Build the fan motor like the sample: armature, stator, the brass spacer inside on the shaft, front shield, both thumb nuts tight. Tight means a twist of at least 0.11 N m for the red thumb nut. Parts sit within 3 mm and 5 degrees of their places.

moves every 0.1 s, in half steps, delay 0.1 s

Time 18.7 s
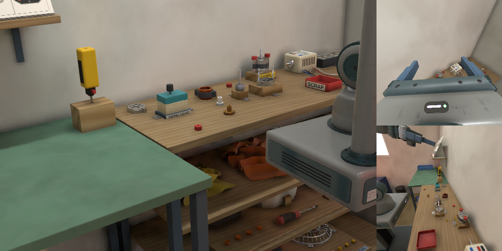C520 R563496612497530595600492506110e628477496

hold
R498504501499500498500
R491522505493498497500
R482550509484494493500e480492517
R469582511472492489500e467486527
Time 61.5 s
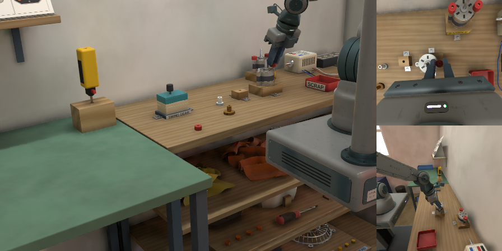C520 R567591628476591535582500557019e646495567

hold
R500504500500500500510
R500504500500500500507
hold
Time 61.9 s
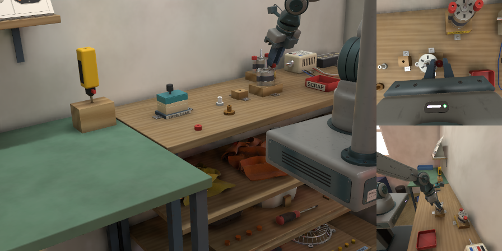C520 R567591628476591535582500557029e646495567

hold
R501500502497500499500
R501500502491500493500
R500500500484500489500
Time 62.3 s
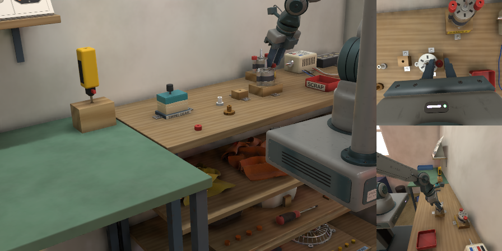C520 R567592628477591533582500557026e646496568

R501500497476500484500
R502502496473500481500
R501500497473500481500
R501500497474500480500
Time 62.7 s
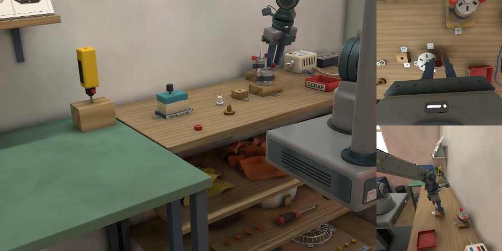C520 R567592628488598517582500557026e643501577

R501500497477500481500
R501500497480500486500
R501498497489500493500
hold
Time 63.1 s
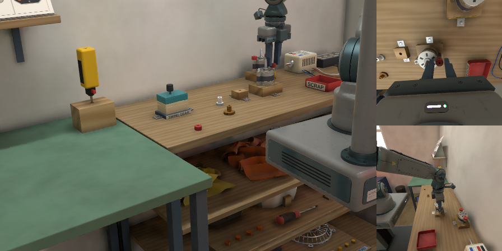C520 R567592627499600500582500557026e637504583

hold
R501500502500500500474
hold
hold
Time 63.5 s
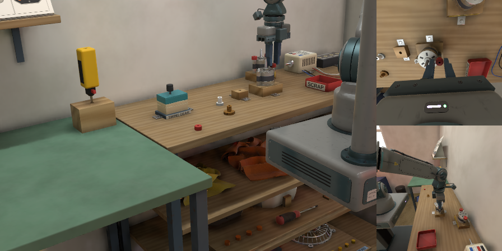C520 R567591627500600500582500557019e637504583

hold
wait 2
R500502500500528500500e495494496
R500502500500558500500
R500504500500584500500
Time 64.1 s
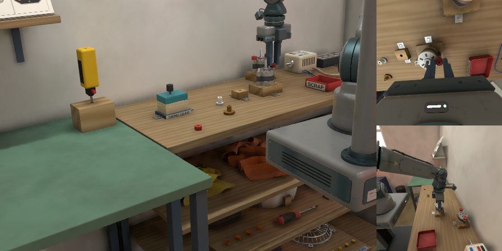C520 R567591627500600500592500539019e636502581

R500504500500602500500
R500504500499612498500e463466478
R500504500499612498500
R500504500500612500500
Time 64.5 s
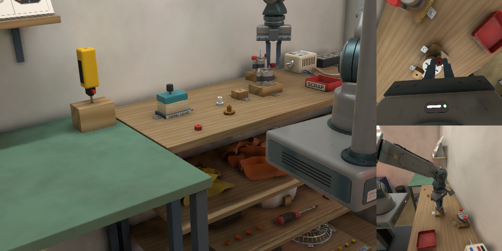C520 R567591627500600500592500461019e628494576

R500504500499612498500
R500504500499612498500
R500504500500612500500e464480482
R500504500499612498500
